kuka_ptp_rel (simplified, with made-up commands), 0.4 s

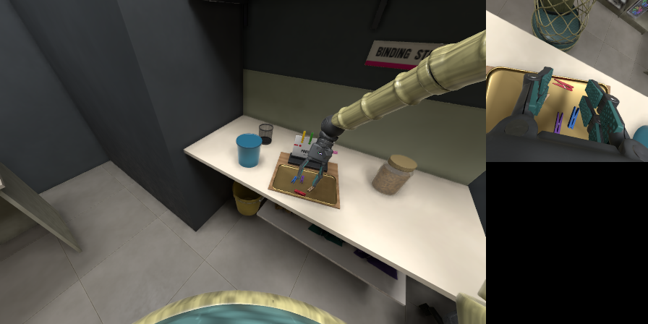R joints 136 22 12 100 -8 -62 26, 678 -227 100, -39 30 -87, 41 90 13, 56. Torso joints 636. Camera 136 6 623, 77 6 -64, 8 -100 0

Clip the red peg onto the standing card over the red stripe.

PTP_REL {A1 -2.02, A2 -3.18, A3 -1.33, A4 1.36, A5 1.25, A6 1.95, A7 7.47}
